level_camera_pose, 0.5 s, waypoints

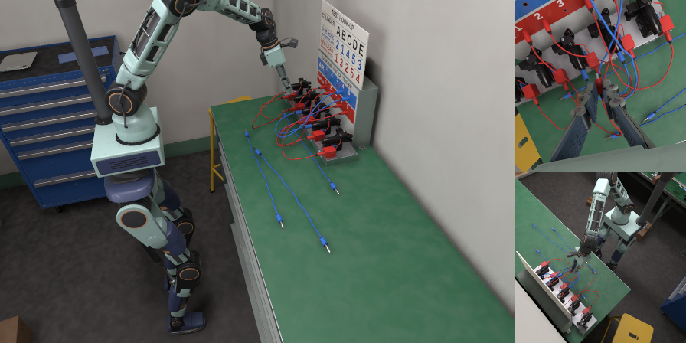R 80 701 1331, 34 94 2, 5 0 -100, 11. Base. Camera 1772, -4 64 77, 100 6 0
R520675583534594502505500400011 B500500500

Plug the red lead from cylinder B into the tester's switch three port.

R552680592534594508523500403000
